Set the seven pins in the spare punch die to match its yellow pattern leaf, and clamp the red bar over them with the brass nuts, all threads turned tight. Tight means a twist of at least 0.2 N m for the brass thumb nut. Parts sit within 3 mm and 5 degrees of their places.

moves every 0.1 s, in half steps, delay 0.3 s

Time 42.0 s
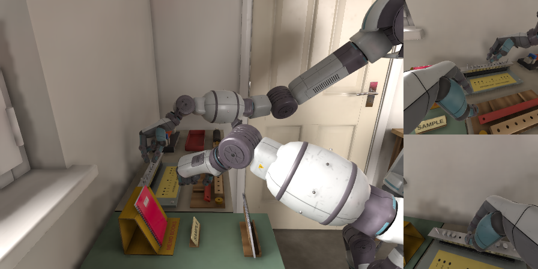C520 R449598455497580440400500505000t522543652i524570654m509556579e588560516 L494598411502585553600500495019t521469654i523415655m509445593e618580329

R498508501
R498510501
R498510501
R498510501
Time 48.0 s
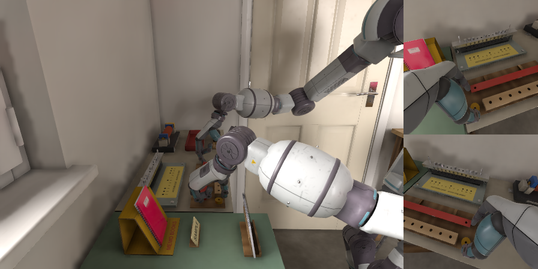C520 R507613487525589462405530506037t521518653i521597654m509554593e624568553 L505614414524590536597475497036t521481654i521403654m509445593e613580333

R509500502
Li499500501
R500500500
hold
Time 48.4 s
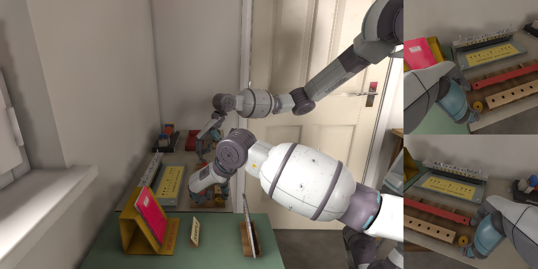C520 R509614489525589461404529505037t521518653i522597655m509554593e626568555 L506614412524590537597476496037t521481654i522402654m509445593e615580331

Li500501500
hold
R501500496 L501500502
R499500490 L500500508
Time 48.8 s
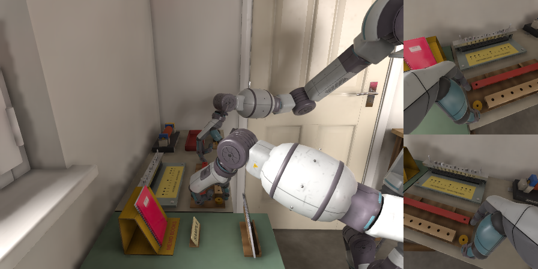C520 R509614489525589461404529505037t522518653i522597655m509554593e626568555 L506614412524590537597476496037t521481654i521403655m509445593e615580331

R500500484 L500500515500502500500
R500500484500502500500 L500500516
R500490485 L500490515
R501474487 L501472512
R493456487 L497456511
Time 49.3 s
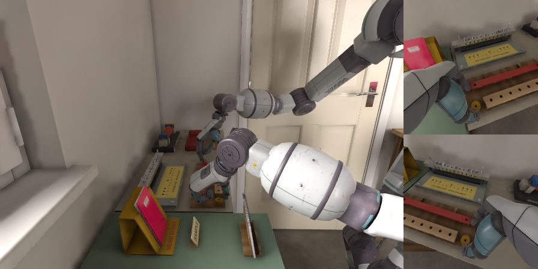C520 R509614487525589461404529505037t521518653i521597654m509554593e626569554 L506614414524590536597476495037t521481654i521403655m509445593e614580332

R485448489 L488448511
R466450490 L470450512i501503500
R440454491i501497500 L441452513
R421458492498494501500 L423458514i501504500
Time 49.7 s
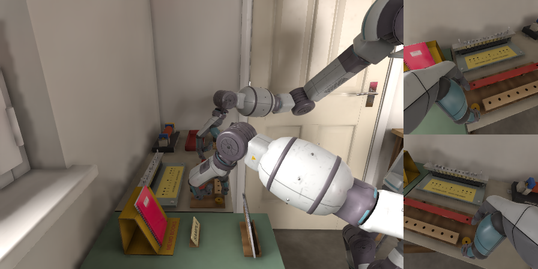C520 R508607486524589461405529507038t521518653i521599655m509554593e623567554 L505608414524590536597476497038t521481654i521401655m509445593e611578333

R413462492i501496500 L417462513502504501500
R413462490 L417462513i502505500
R413458490i502495500 L417458515
R417462491 L422462516
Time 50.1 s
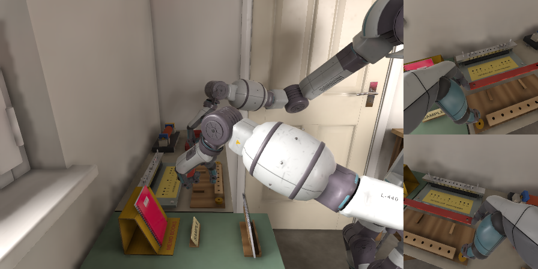C520 R494598487525589462405530507038t522518653i521599655m509554593e609562549 L492599415524590536597475497038t521481654i521401655m509445593e599572339

R425474491 L427474515
R433488489e448468466 L436488515
R437494489i502496500 L442494515
R441498488i502496500 L446498516
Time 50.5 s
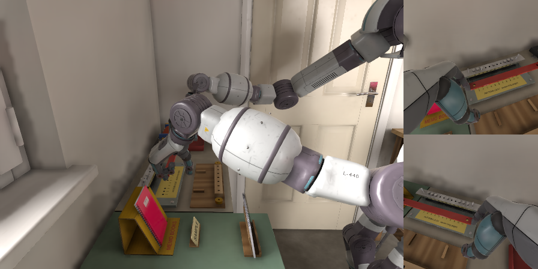C520 R476590488525589462405530507037t522518653i521598654m509554593e594554540 L474591415524590536597475497037t521481654i521402655m509445593e585563347

R445502487 L448500516
R458510488i502496500 L460510514
R478520487 L479520514i502504500
R493520487 L495520514i502504499
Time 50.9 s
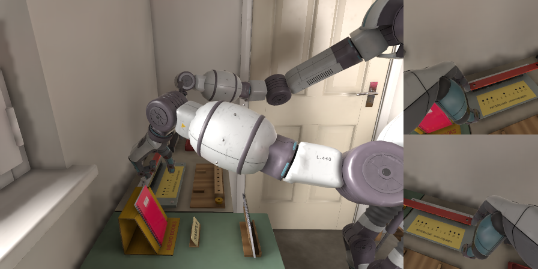C520 R463590488526589462405530507037t521518653i521598654m509554593e584547532 L461591416524590536597475497037t521481654i521403655m509445593e577556353

Ri502496500
R501498487497496503500 L504498514
Li502502500
Ri502496501
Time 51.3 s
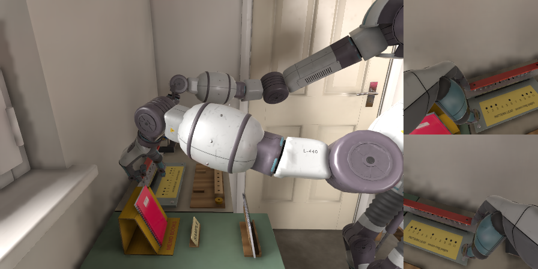C520 R458594489525589462405530507037t521518653i521597654m509554593e582546530 L457595416524590536597475497036t521481654i521404654m509445593e576556356

hold
Li502501501
hold
R500496485498496499500 L503498512501504498500
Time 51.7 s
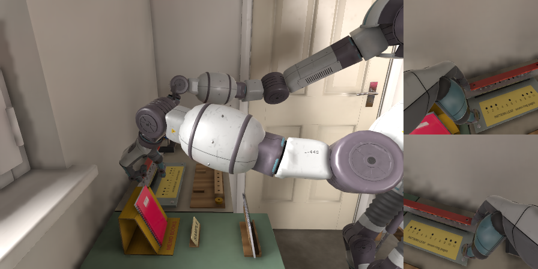C520 R459594489525589462405529507037t521518653i521597655m509554593e583546530 L457595416523590536597476497036t521481654i521404654m509445593e576556356

R502496485498496492500 L501498512502504491500
R502498485497498490500i503497499 L499498513504504491500
R500504485i503498499 L499504513504506493500
R500510485497496497500 L501508512
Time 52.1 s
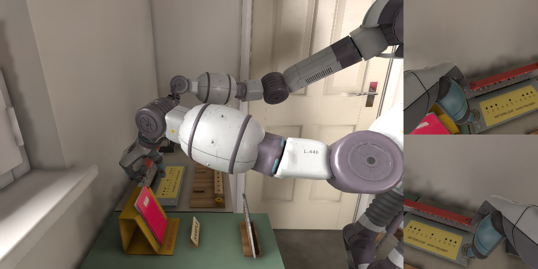C520 R459594488526589462405531507036t521518653i521596655m509554593e581545529 L457595416525590536597474497037t521481654i521402654m509445593e575554357

R501508487 L504508514
R501506487 L504508514502504501500i503503501
R501508487 L504510514
R501510487 L501510512
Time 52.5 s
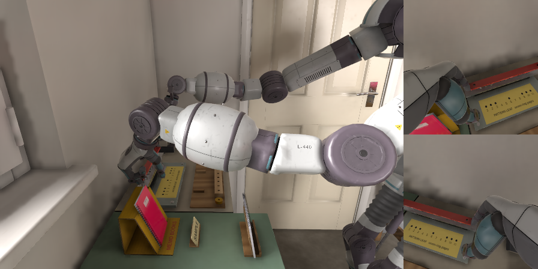C520 R459595488530587461407535508037t521519653i521597654m509554593e580544527 L456596416529588536595470496036t521481654i521403655m509445593e573553358

R500510485i503497501 L501510512i503503500
R500510485 L504510514
R501510487 L504508514
R501510487 L502506514
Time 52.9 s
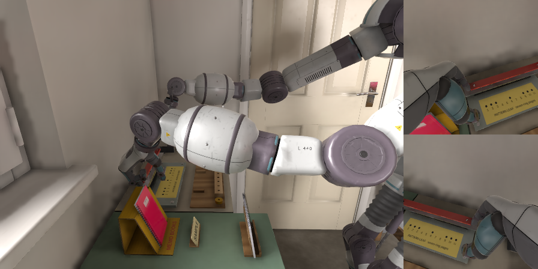C520 R459597488530587462407535508037t521519653i521597654m509554593e580545527 L456599416529589536595470497036t521481654i521403655m509445593e574554358

hold
L504502514i503501500
hold
hold
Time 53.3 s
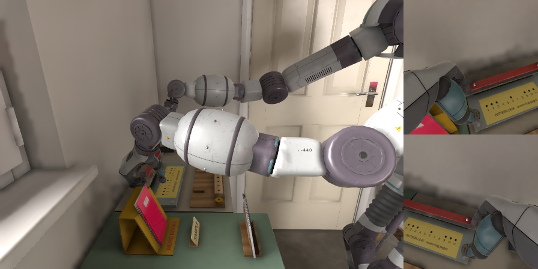C520 R459599489530587461407535508037t522518653i521597655m509554593e580545526 L456601416529589536595470496036t521481654i521404655m509445593e574554359

R502500499 L502500499
R505496511t500502500i502496500 L503496487t500498500i502502500e500494484
R519480516498496501500t500505500i501494500 L518480483t500495500i500505500
R539464515501498502500i499495500 L537464482500502500500i499504500
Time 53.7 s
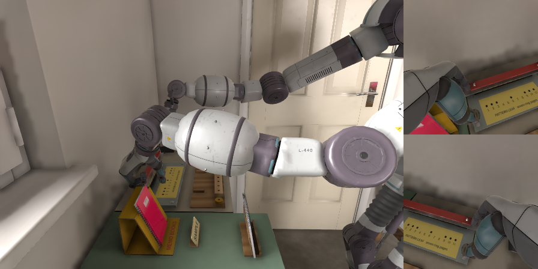C520 R459600489530587461407535508037t522518653i521597655m509554593e581545526 L457601416529589536596471496036t521481654i521404654m509445593e574554358

R570474507506498509500t500504500i499496500 L569474488493502506500t500495500i499504500
R596494496512496513500t500504500 L597494498489502513500t500500499i499500500
R609516488517496516500t500499500e596554576 L609514507486502516500t500496499i500504499m500500499
R607524482517496518500t500503499i500495499m500500499 L610524509484504517500t500499500i500501500
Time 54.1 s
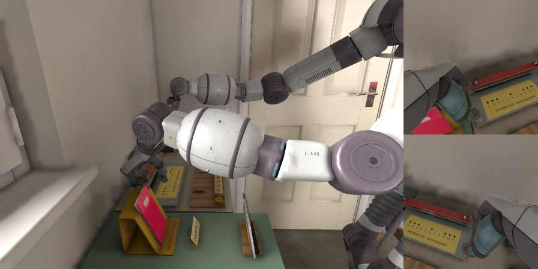C520 R464595491529588462406533506029t522523653i522591655m509554593e588550535 L462596413528589536596471495030t521477654i522408655m509445593e580558349

R607532480517494518500t500501500i500499500m499500500 L608530509482504517500
R609536482519494518500t500502500i500498500 L608534511482504517500t500495500i500505500m500500498
R607532482520496520500t500505499i500496499m500500498 L608532511482502517500t500499500i500500501m500500501
R603530483517496518500t500501500i500501500m500500501 L606530510482502517500t500497500i500502500m500500501
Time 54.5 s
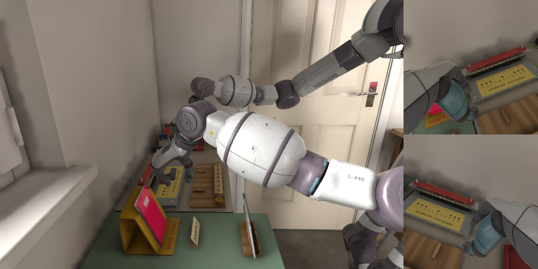C520 R487598489517595475402519507025t522525653i522587654m509554592e610561550 L484599413516596524599484496026t521474653i522410654m509445592e598571337

R585528486514496515500m500500501 L584526507485502514500t500501500i500499500e558520468
R558520491511496510500 L559518505490502509500t500501500
R528512495 L528510503495502503500i500499500
R507508496502500499500
